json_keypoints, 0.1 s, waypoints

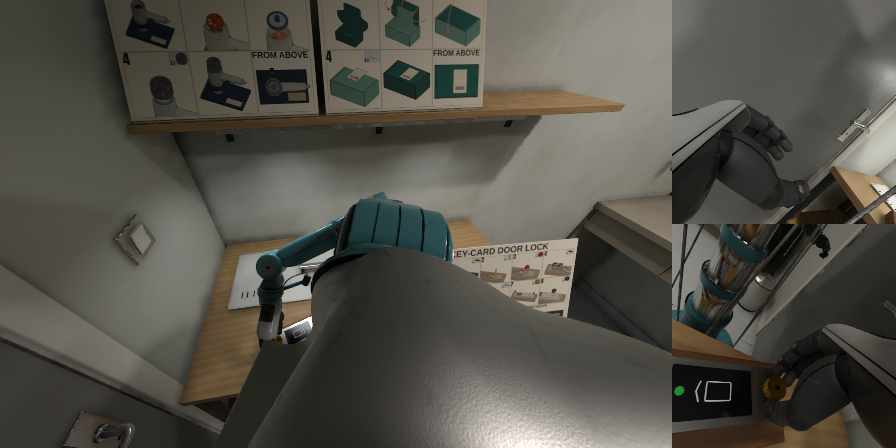R 268 -297 912, 1 0 -100, -8 100 0, 28, tips 14 25 124, 24 68 126, 7 67 125. L 117 267 950, 34 -92 -18, -94 -35 -1, 38, tips 15 -20 124, 21 -74 125, 4 -74 125. Base. Head -76 40. Camera 43 -82 1556, 19 -74 -65, -97 -25 0
{"right": {"points": [266.5, -296.7, 1032.4, 269.7, -320.8, 912.5, 265.7, -273.3, 912.4], "thumb": [14.3, 25.2, 124.0], "index": [24.5, 68.3, 125.5], "middle": [6.6, 67.3, 124.6]}, "left": {"points": [76.1, 377.7, 971.3, 89.6, 256.9, 949.9, 144.4, 277.0, 950.3], "thumb": [15.5, -20.2, 124.0], "index": [20.7, -73.5, 125.2], "middle": [4.0, -73.5, 125.2]}, "base": [0.0, 0.0, 0.000], "head": [-1.321, 0.707]}

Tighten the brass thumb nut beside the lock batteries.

{"right": {"points": [266.8, -294.9, 1032.2, 284.0, -311.6, 912.2, 249.3, -278.1, 912.2], "thumb": [13.8, 26.2, 123.9], "index": [24.0, 68.8, 125.5], "middle": [6.6, 68.3, 125.1]}, "left": {"points": [76.2, 377.8, 971.6, 89.6, 257.0, 949.9, 144.6, 277.2, 950.1], "thumb": [15.5, -19.5, 124.2], "index": [20.7, -73.7, 125.3], "middle": [3.9, -73.8, 125.2]}, "base": [0.1, 0.0, 0.000], "head": [-1.312, 0.707]}
